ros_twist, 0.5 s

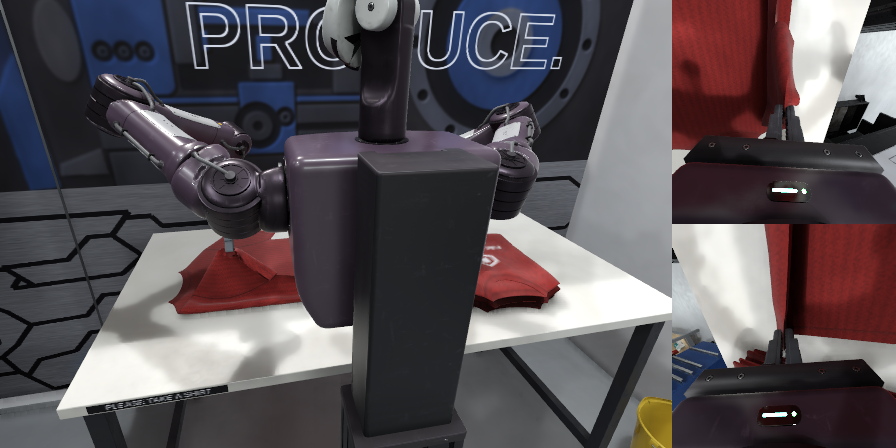R 377 -221 859, -40 -1 -92, 92 2 -40, 4. L 394 286 957, -40 -1 -92, -92 -2 40, 5. Base. Camera -483 170 1400, 90 -17 -41, -18 -98 1

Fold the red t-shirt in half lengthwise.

right_twist: {linear: {x: -0.048, y: -0.038, z: 0.000}, angular: {x: 0.01, y: 0.01, z: 0.03}}
right_gripper: {position: 0.000}
left_twist: {linear: {x: -0.059, y: -0.038, z: 0.001}, angular: {x: 0.01, y: 0.00, z: 0.03}}
left_gripper: {position: 0.007}
cmd_vel: {linear: {x: 0.053, y: 0.046}, angular: {z: -0.023}}
